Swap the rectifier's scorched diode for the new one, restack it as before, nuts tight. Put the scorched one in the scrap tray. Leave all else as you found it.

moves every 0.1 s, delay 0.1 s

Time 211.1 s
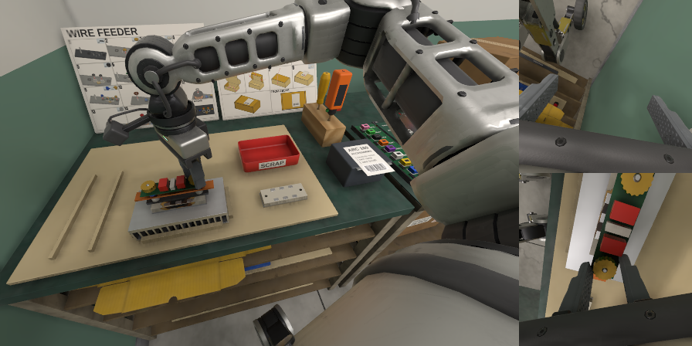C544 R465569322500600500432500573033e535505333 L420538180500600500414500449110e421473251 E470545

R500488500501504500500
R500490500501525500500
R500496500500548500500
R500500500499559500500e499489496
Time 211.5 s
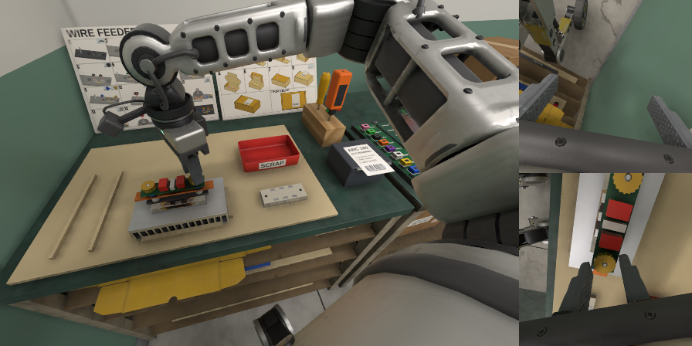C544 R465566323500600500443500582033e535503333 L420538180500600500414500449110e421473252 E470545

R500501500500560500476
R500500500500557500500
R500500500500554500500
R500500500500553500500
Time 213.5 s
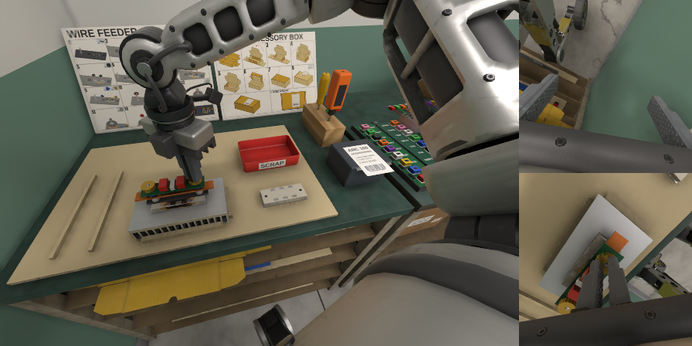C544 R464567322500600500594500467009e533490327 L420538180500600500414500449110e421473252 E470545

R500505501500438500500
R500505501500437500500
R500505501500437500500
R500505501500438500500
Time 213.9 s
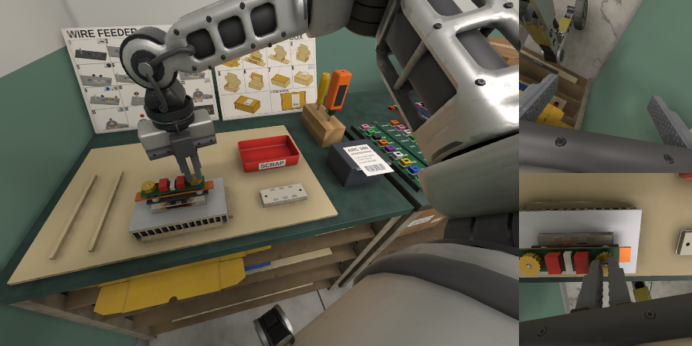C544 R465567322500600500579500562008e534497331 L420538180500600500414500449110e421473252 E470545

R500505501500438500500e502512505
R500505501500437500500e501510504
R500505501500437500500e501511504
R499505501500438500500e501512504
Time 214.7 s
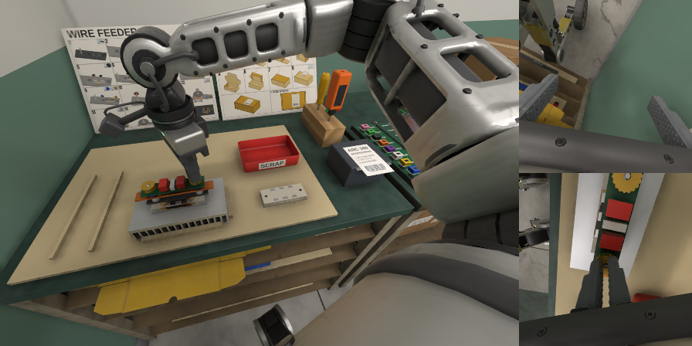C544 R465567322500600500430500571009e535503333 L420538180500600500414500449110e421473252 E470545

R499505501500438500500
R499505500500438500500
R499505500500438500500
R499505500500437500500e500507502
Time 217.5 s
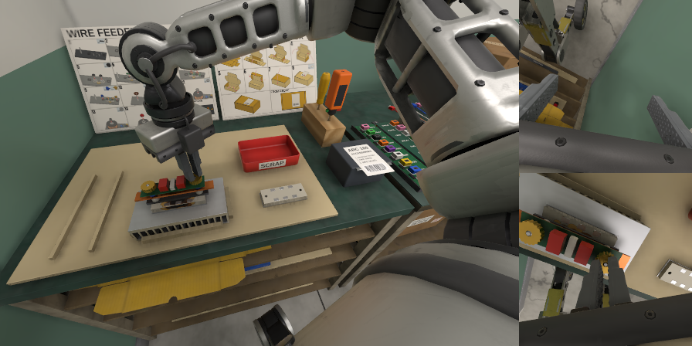C544 R465566322500600500572500569008e535495330 L420538180500600500414500449110e421473251 E470545

R500500500500561500500
R500500500500561499500
R500500500500561500500e495485491
R500500500500561500500
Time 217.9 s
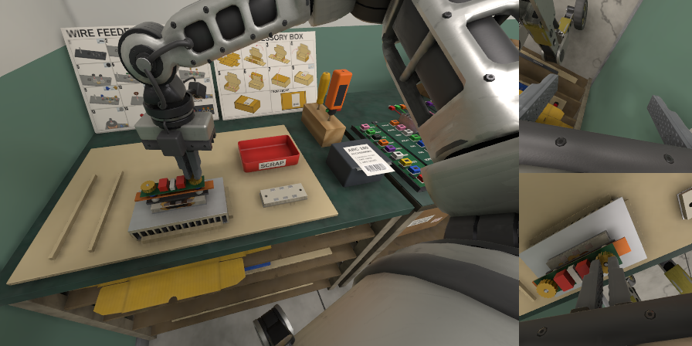C544 R465566322500600500599500487008e533490327 L420538180500600500414500449110e421473251 E470545

R500500500500557500500
R500504500500536500500
R500507500500514500500
hold
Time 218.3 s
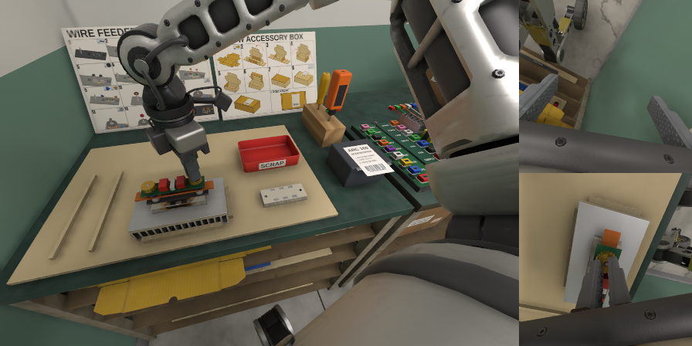C544 R465567323500600500562500422008e531485324 L420538180500600500414500449110e421473252 E470545

hold
hold
R500505500500474500500
R500505500500449500500
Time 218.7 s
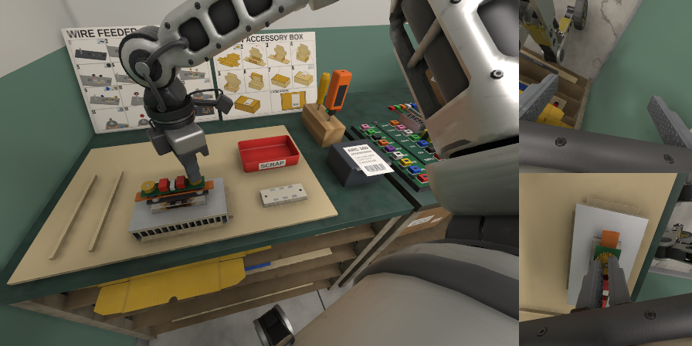C544 R465567323500600500571500430009e532486324 L420538180500600500414500449110e421473252 E470545

R500505500500439500500
R500505500500438500500e503514508
R500505500500437500500
R500505500500437500500
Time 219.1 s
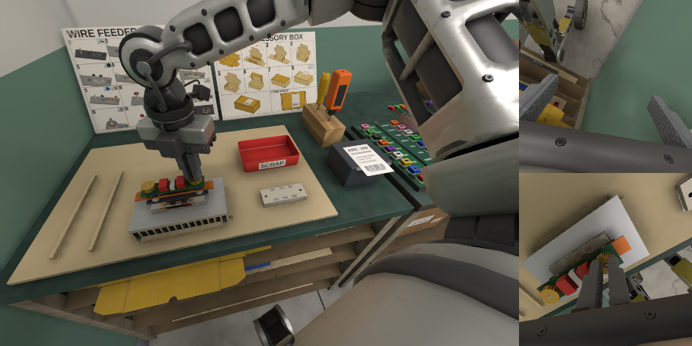C544 R464567323500600500599500511009e533491328 L420538180500600500414500449110e421473252 E470545

R500505500500438500500
R500505501500438500500
R500505501500437500500e502512506
R501505501500437500500e502511505
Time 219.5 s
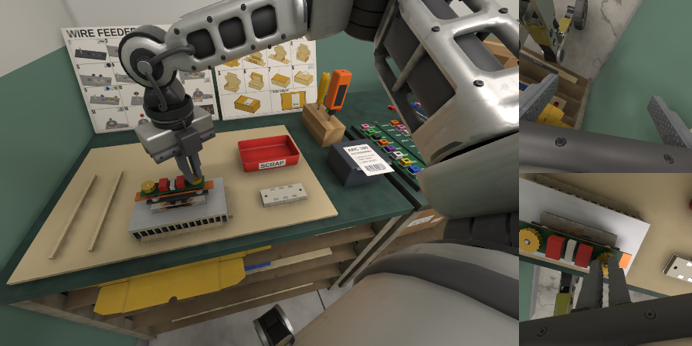C544 R464567322500600500563500578009e534496330 L420538180500600500414500449110e421473252 E470545

R500505501500438500500e502512505
R500505501500438500500e501513505
R500505501500438500500e502513505
R500505501500437500500e501512504
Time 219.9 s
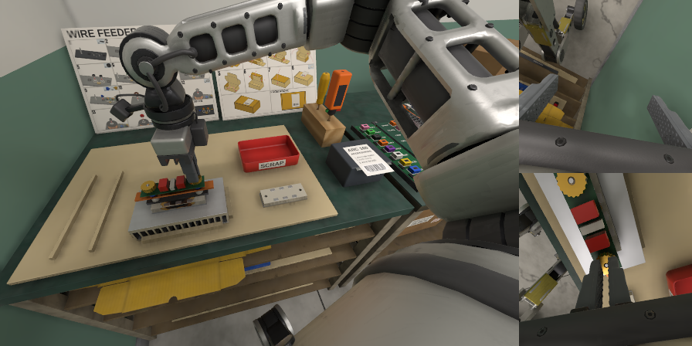C544 R465567322500600500479500598009e535500332 L420538180500600500414500449110e421473252 E470545

R500505501500437500500e501512504
R499505501500438500500e501512504
R499505501500438500500e500510503
R499505501500437500500e500510503
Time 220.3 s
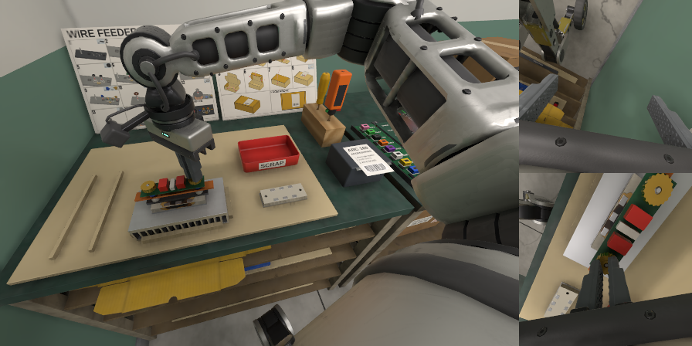C544 R465567322500600500406500534009e535504333 L420538180500600500414500449110e421473252 E470545

R499505501500437500500e500510503
R499505501500438500500e501511503
R500505501500438500500e500509502
R500504501500442500500
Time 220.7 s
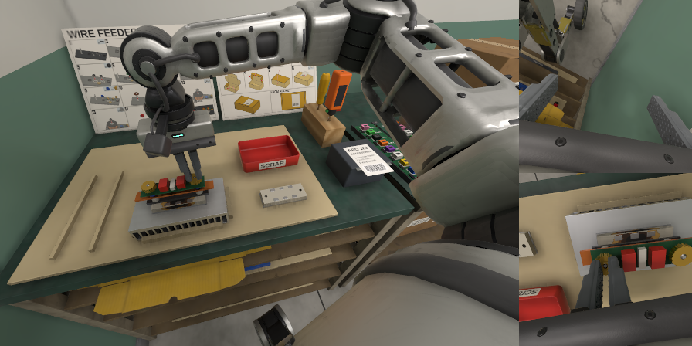C544 R465567322500600500409500457009e535507334 L420538180500600500414500449110e421473252 E470545

R499501501500462500500
R499498501500489500500
R500497501500521500500
R500497500500547500500
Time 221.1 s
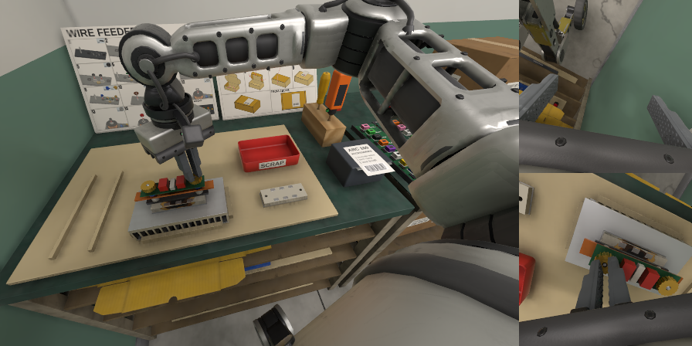C544 R465566322500600500432500427008e535508334 L420538180500600500414500449110e421473251 E470545

R500499500500559500500e500492498
R500500501500561500500
R500500500500561500500
R500500500500561500500e499490497
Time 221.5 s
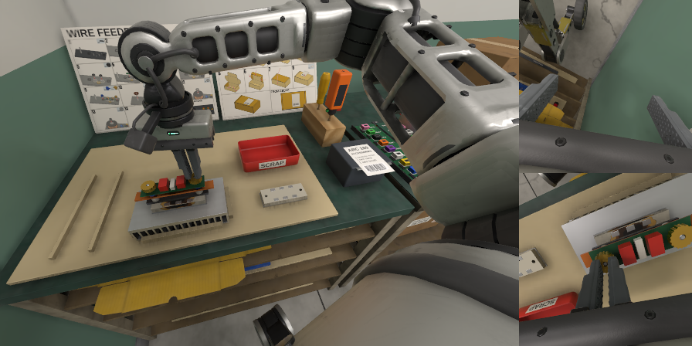C544 R465566322500600500400500502008e536506334 L420538180500600500414500449110e421473252 E470545

R500500500500561500500
R500500500500561500500
R500501500500561500500
R500500500500561500500e499489496
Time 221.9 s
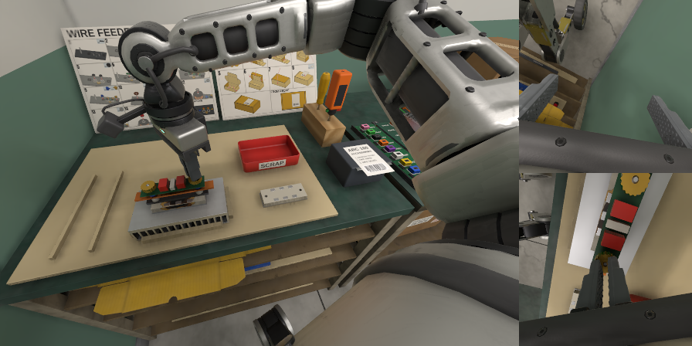C544 R465566322500600500449500586008e535501332 L420538180500600500414500449110e421473251 E470545

R500500500500561500500
R500500500500561500500
R500500500500561500500
R500500500500561500500e497487494
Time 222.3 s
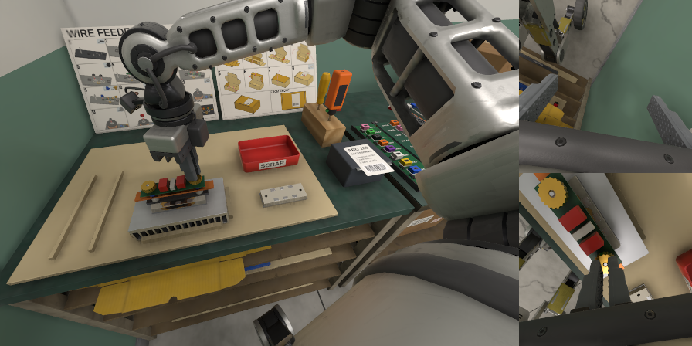C544 R465566322500600500535500594008e535497331 L420538180500600500414500449110e421473251 E470545

R500500500500561500500
R500500500500561500500
R500500500500561500500
R500500500500561499500
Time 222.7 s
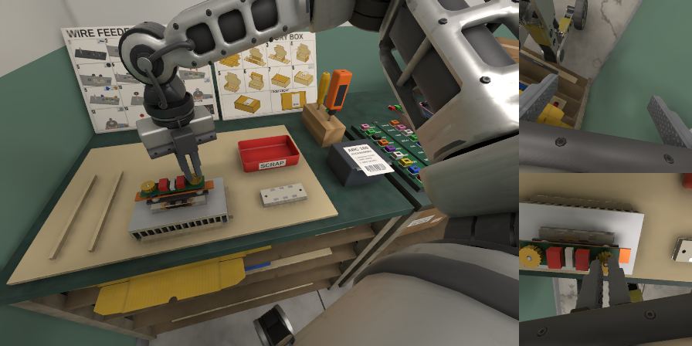C544 R465566322500600500591500541008e534493329 L420538180500600500414500449110e421473251 E470545

R500500500500561500500e495485491
R500500500500561500500
R500500500500561500500
R500501500500557500500
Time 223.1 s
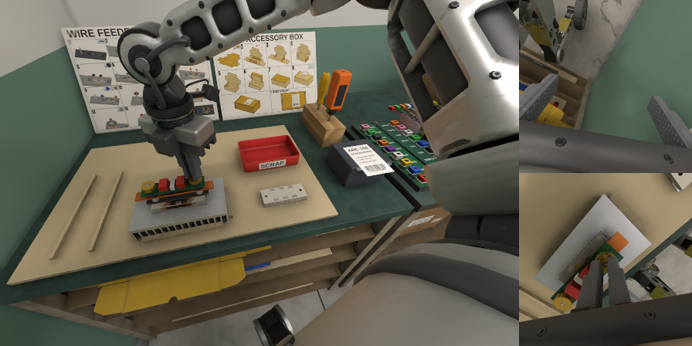C544 R465566322500600500589500455008e533487325 L420538180500600500414500449110e421473252 E470545

R500503500500536500500
R501506500500509500500
R500505500500477500500
R500505500500452500500
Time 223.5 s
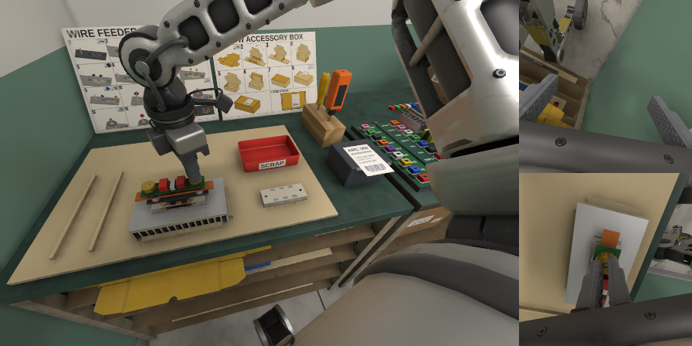C544 R465567323500600500566501425008e531484323 L420538180500600500414500449110e421473252 E470545

R500505500500440500500
R500505500500438500500
R500505500500438500500e502514508
R500505501500438500500e502513507
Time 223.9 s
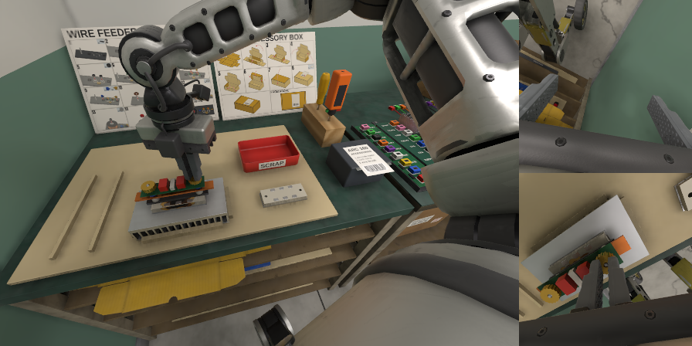C544 R465567322500600500600500499009e533490327 L420538180500600500414500449110e421473252 E470545

R500505501500437500500e503514507
R500505501500437500500e503515507
R500505501500438500500e502514507
R500505501500438500500e502514507
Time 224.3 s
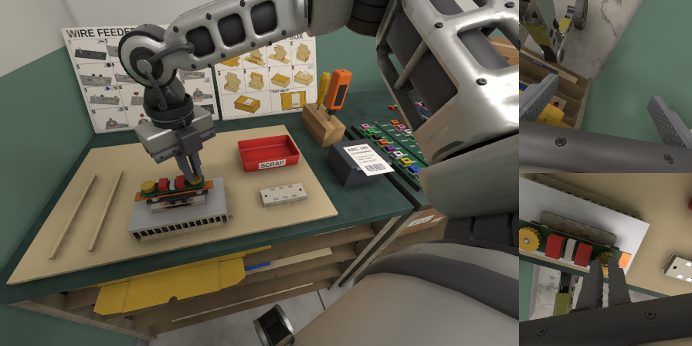C544 R465566322500600500563500578008e534494329 L420538180500600500414500449110e421473252 E470545

R500505501500437500500e502513506
R500505501500437500500e501513505
R500505501500438500500e501514505
R500505501500438500500e501512504
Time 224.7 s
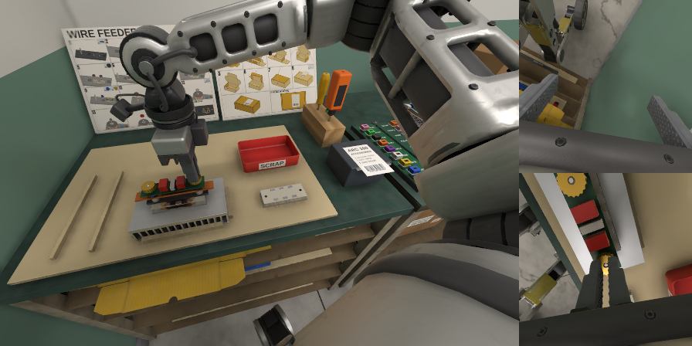C544 R465567322500600500468500595009e535500332 L420538180500600500414500449110e421473252 E470545

R500505501500438500500e501511504
R500505501500437500500e501512504
R499505501500437500500e500510503
R499505501500438500500
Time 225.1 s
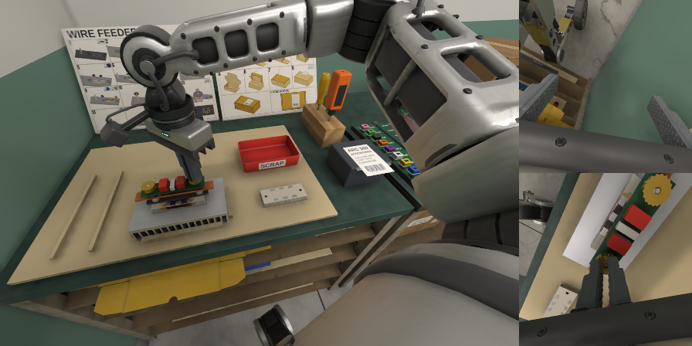C544 R465567322500600500406500533009e535504333 L420538180500600500414500449110e421473252 E470545

R499505501500438500500
R500505500500438500500
R500505501500437500500
R500504501500441500500e500507502
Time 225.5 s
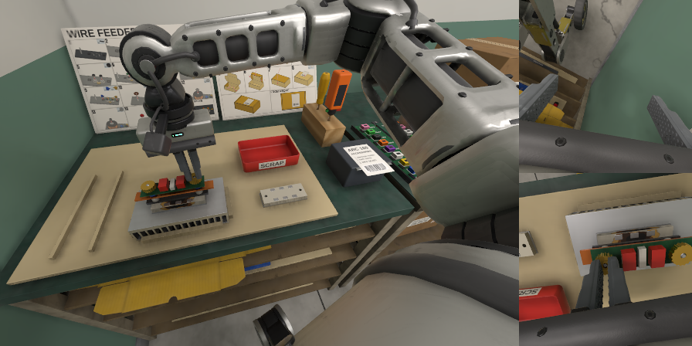C544 R465566322500600500415500447008e535508334 L420538180500600500414500449110e421473252 E470545

R500501501500463500500
R500498501500485500500
R500497500
hold
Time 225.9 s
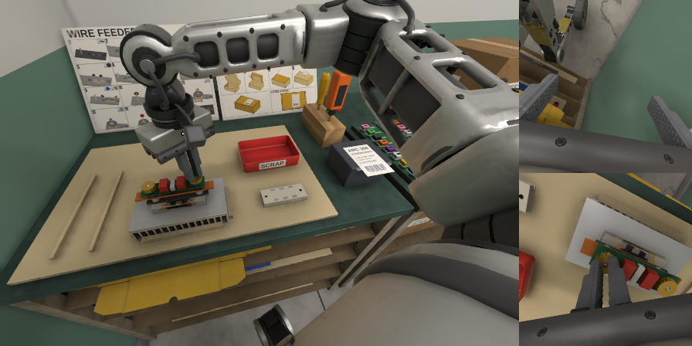C544 R465566322500600500437500422008e536508334 L420538180500600500414500449110e421473251 E470545

hold
hold
R500500501500525500500
R500500501500550500500
R500500500500560500500e500493498
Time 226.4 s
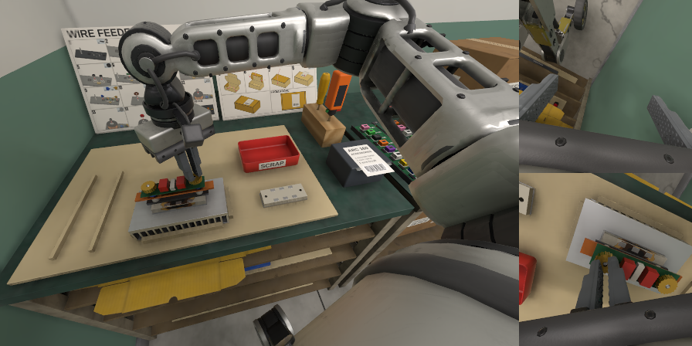C544 R465566322500600500427500431008e536508334 L420538180500600500414500449110e421473251 E470545

R500500500500561500500
R500500500500561500500e500490497
R500500500500561500500
R500500500500561500500
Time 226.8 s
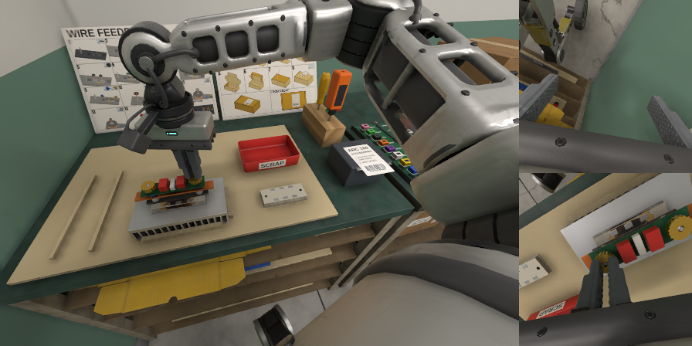C544 R465566322500600500401500513008e536504333 L420538180500600500414500449110e421473251 E470545

R500500500500561500500
R500500500500561500500e499489496
R500500500500561500500
R500500500500561500500
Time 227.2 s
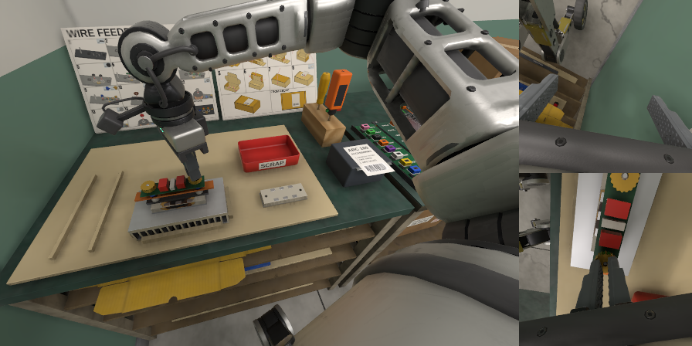C544 R465566322500600500458500591008e535499332 L420538180500600500414500449110e421473251 E470545

R500500500500561500500
R500500500500561500500e498486494
R499500500500561500500
R500500500500561500500
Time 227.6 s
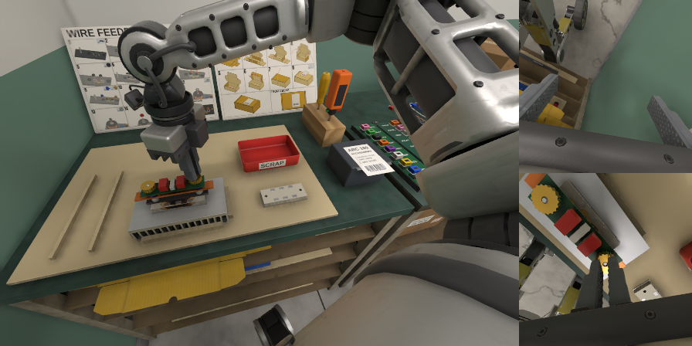C544 R465566322500600500535500594008e535496330 L420538180500600500414500449110e421473251 E470545

R500500500500561500500
R500500500500561500500
R500500500500561500500
R500500500500561500500e495484490
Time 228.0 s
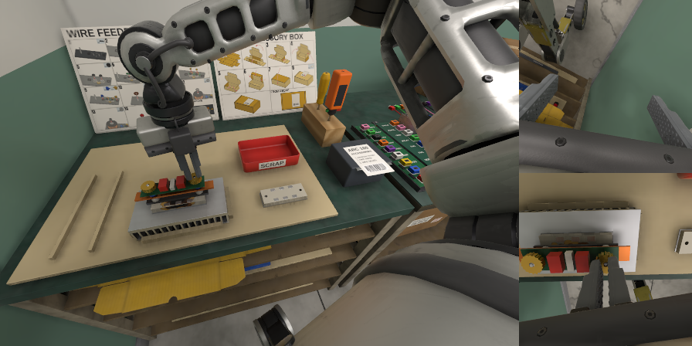C544 R465566322500600500595500531008e534491328 L420538180500600500414500449110e421473252 E470545

R500500500500561500500
R500500500500561500500
R500501500500557500500
R500504500500536500500
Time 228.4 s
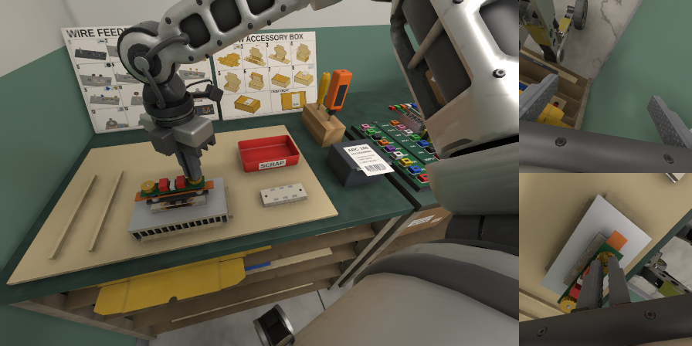C544 R465566323500600500577500437008e531483323 L420538180500600500414500449110e421473252 E470545

R500506499500510500500
R501505500500477499500
R501505500499452499500
R501505500499440500500
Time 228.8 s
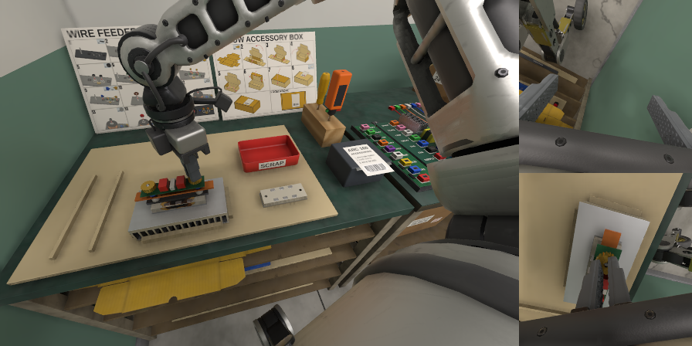C544 R464567323500600500578500438008e532485324 L420538180500600500414500449110e421473252 E470545

R501505500500438500500
R501505500500438500500e503514508
R501505500500437500500
R501505501500437500500
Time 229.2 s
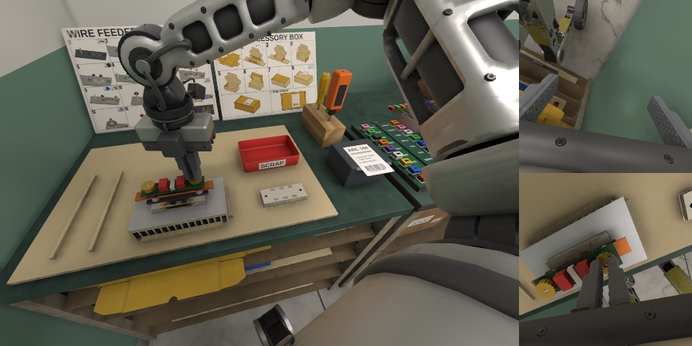C544 R464566322500600500598500521008e534491328 L420538180500600500414500449110e421473252 E470545

R501505501500438500500
R500505501500438500500
R500505501500437500500e501512506
R500505501500437500500e501511505
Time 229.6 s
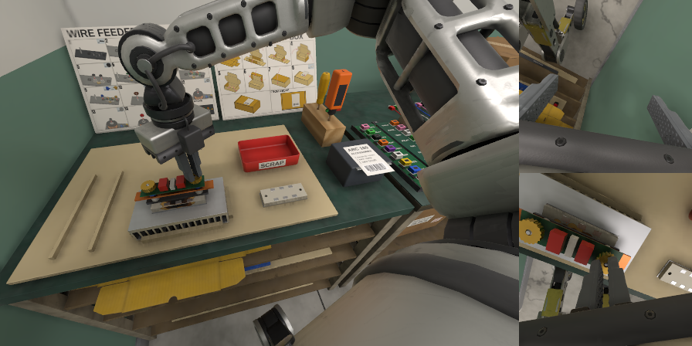C544 R465566322500600500554500584008e534495330 L420538180500600500414500449110e421473252 E470545

R500505501500438500500e501512505
R500505501500438500500e501513505
R500505501500437500500e501513505
R500505501500437500500e501512504
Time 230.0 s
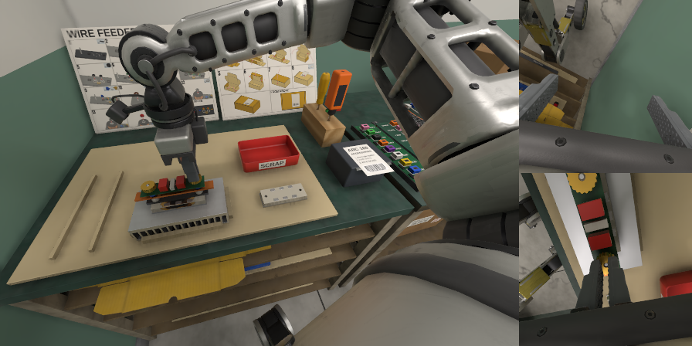C544 R465566322500600500468500595009e535499332 L420538180500600500414500449110e421473252 E470545

R499505501500438500500e501512504
R499505501500438500500e501512504
R499505501500437500500e499510503
R499505501500437500500
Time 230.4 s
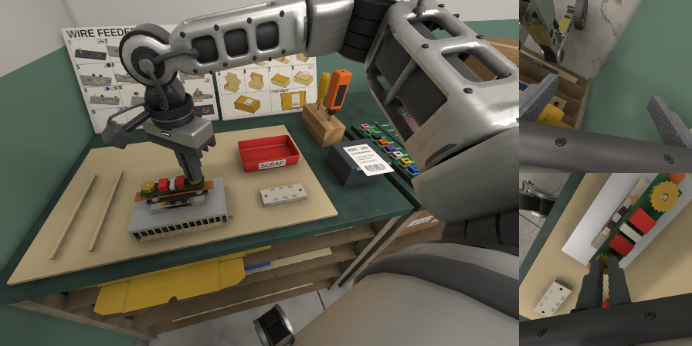C544 R465566322500600500403500523009e535504333 L420538180500600500414500449110e421473252 E470545

R499505500500438500500
R500505500500438500500
R500504500500442500500
R500501500500462500500
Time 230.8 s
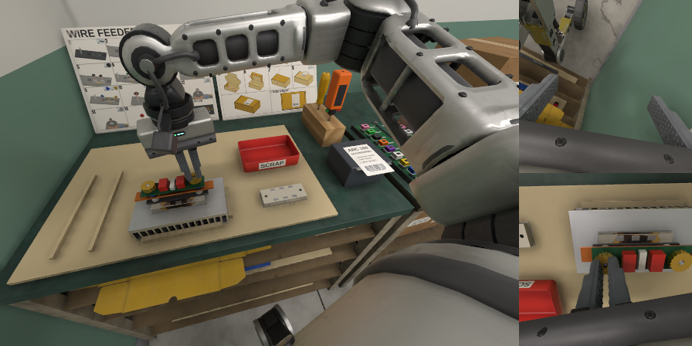C544 R465566323500600500421500439008e536508334 L420538180500600500414500449110e421473252 E470545

R500498500500489500500e500496499
R500497500500521500500
R500497500500547500500
R500500501500558500500
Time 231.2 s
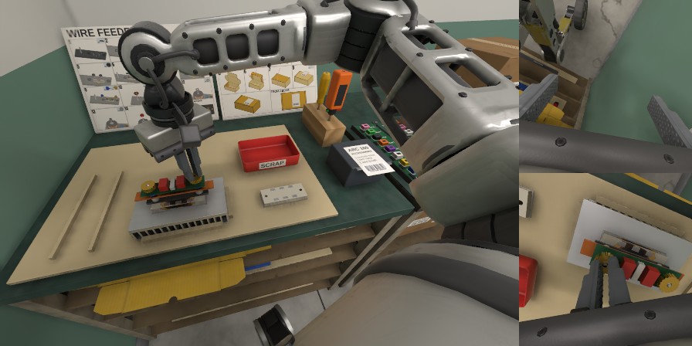C544 R465566322500600500426500433008e536507334 L420538180500600500414500449110e421473252 E470545

R500500501500561500500
R500500500500561500500e500490497
R500500500500561500500
R500500500500561500500
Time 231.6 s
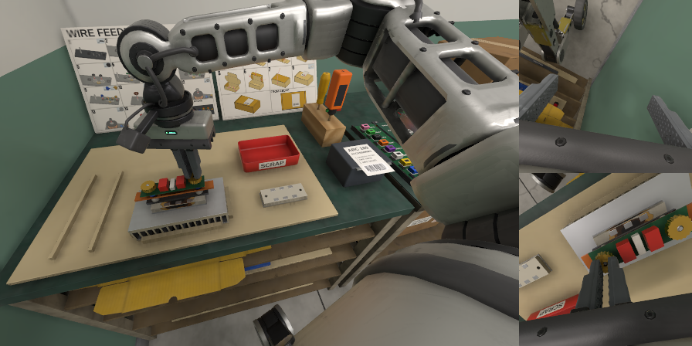C544 R465566322501600500403500524008e535503333 L420538180500600500414500449110e421473252 E470545

R500500500500561500500
R500500500500561500500e500489496
R500500500500561500500
R500500500500561500500
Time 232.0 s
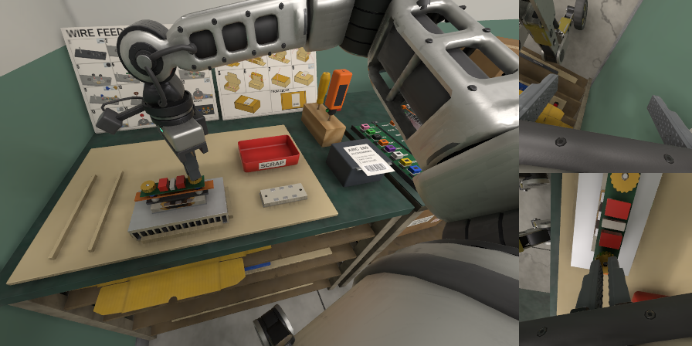C544 R465565322500600500448500586008e535500332 L420538180500600500414500449110e421473251 E470545

R500500500500561500500
R500500500501561500500e498487495
R500500500501561500500
R500500500500561500500
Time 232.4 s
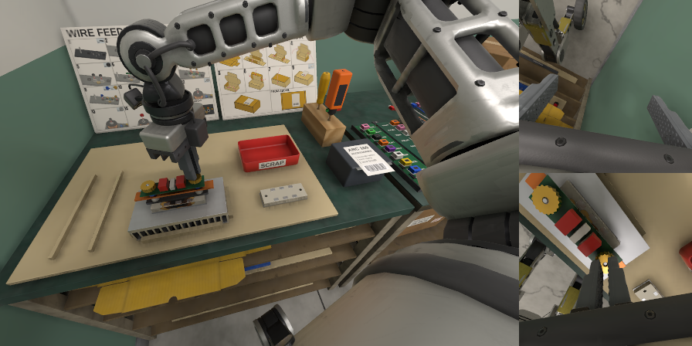C544 R465566322500600500535500594008e535496330 L420538180500600500414500449110e421473251 E470545

R500500500500561500500e498487493
R500500500500561500500
R500500500500561500500
R500500500500561500500
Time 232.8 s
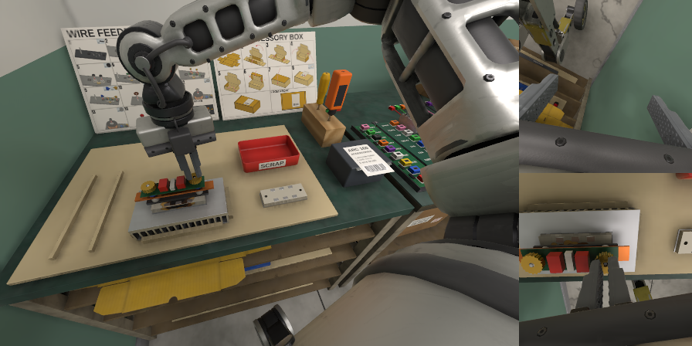C544 R465566322500600500598500520008e533489327 L420538180500600500414500449110e421473252 E470545

R500500500500561500500e495484489
R500500500500561500500
R500500500500557500500
R500503500500536500500
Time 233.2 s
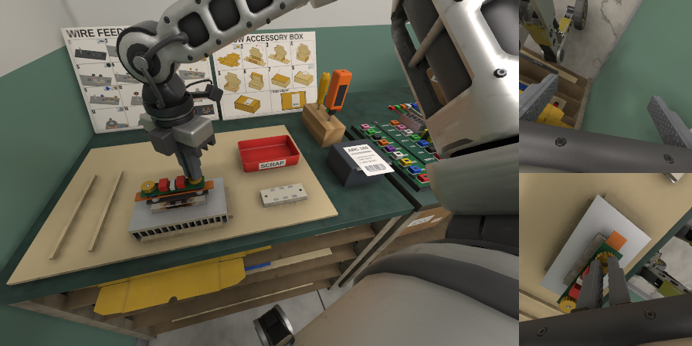C544 R465566322500600500577500437008e531483322 L420538180500600500414500449110e421473252 E470545

R500507500500514500500
R500506500
hold
hold
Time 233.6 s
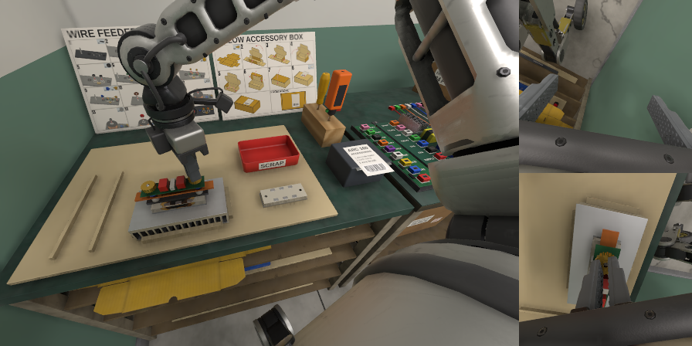C544 R464566323500600500561500421009e530482322 L420538180500600500414500449110e421473252 E470545

R500505500500474500500
R500505500500449500500
R500505500500439500500
R500505500500438500500
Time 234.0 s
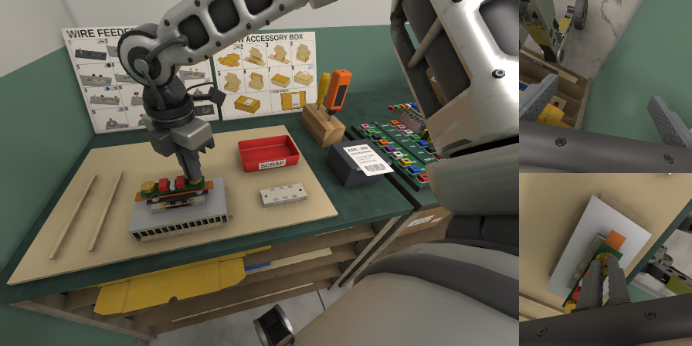C544 R465566322500600500590500456009e531485324 L420538180500600500414500449110e421473252 E470545

R500505500500437500500e504515509
R500505500500437500500e503514508
R500505501500437500500e503514508
R500505501500438500500
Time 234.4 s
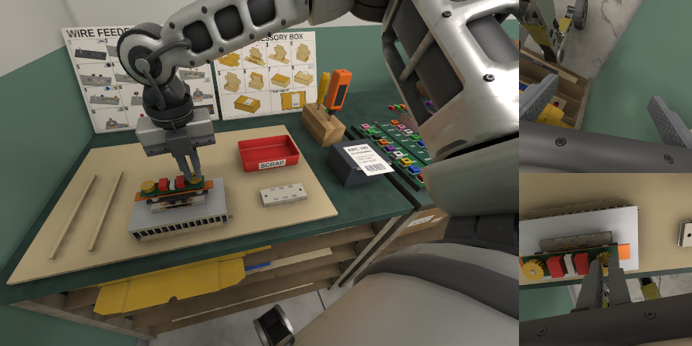C544 R465566322500600500585500553009e534492328 L420538180500600500414500449110e421473252 E470545

R500505501500438500500
R500505501500437500500
R500505501500437500500
R500505501500438500500e501511505
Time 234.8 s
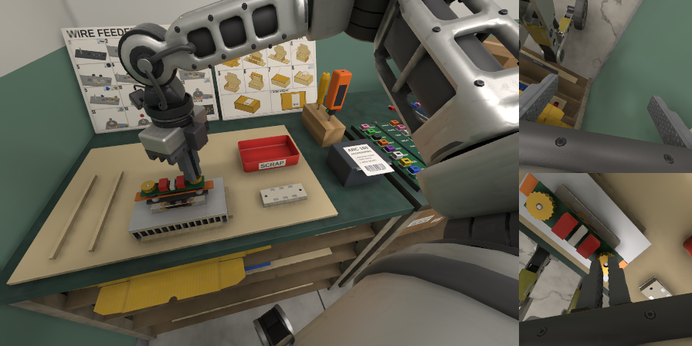C544 R465566322500600500512500599008e535497331 L420538180500600500414500449110e421473252 E470545

R500505501500438500500e501510504
R500505501500437500500e501511504
R500505501500437500500
R499505501500438500500
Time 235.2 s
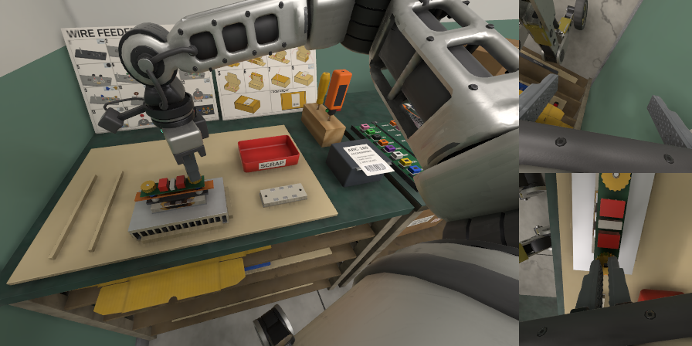C544 R465566322500600500438500578009e535500332 L420538180500600500414500449110e421473252 E470545

R499505501500438500500
R499505500500438500500e500510503
R499505500500437500500e501509503
R500505500500437500500e500510503
